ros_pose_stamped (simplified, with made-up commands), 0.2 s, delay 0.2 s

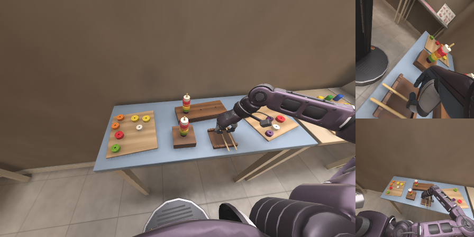R 364 -271 928, -3 -18 -98, 18 97 -18, 6, tips 14 26 91, 15 53 92, 5 37 63, -8 34 55, -18 33 50. Base. Camera 127 -19 1352, 64 -13 -76, -20 -98 0
pose: {position: {x: 0.3636, y: -0.2711, z: 0.9278}, orientation: {x: -0.090, y: -0.992, z: 0.093, w: 0.005}}
gripper: {position: 0.0062}
thumb: {thumb_x: 0.0143, thumb_y: 0.0259, thumb_z: 0.0908}
index: {index_x: 0.0147, index_y: 0.0529, index_z: 0.0919}
middle: {middle_x: 0.0053, middle_y: 0.0366, middle_z: 0.0627}
ring: {ring_x: -0.0082, ring_y: 0.0337, ring_z: 0.0553}
little: {little_x: -0.0180, little_y: 0.0328, little_z: 0.0500}
base: {forward: 0.0000, left: 0.0000, turn_left: 0.000}

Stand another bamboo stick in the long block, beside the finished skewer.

pose: {position: {x: 0.3486, y: -0.2794, z: 0.9071}, orientation: {x: -0.063, y: -0.993, z: 0.101, w: 0.003}}
gripper: {position: 0.0061}
thumb: {thumb_x: 0.0143, thumb_y: 0.0262, thumb_z: 0.0908}
index: {index_x: 0.0143, index_y: 0.0529, index_z: 0.0919}
middle: {middle_x: 0.0053, middle_y: 0.0366, middle_z: 0.0629}
ring: {ring_x: -0.0082, ring_y: 0.0338, ring_z: 0.0554}
little: {little_x: -0.0179, little_y: 0.0328, little_z: 0.0500}
base: {forward: -0.0001, left: 0.0000, turn_left: 0.000}
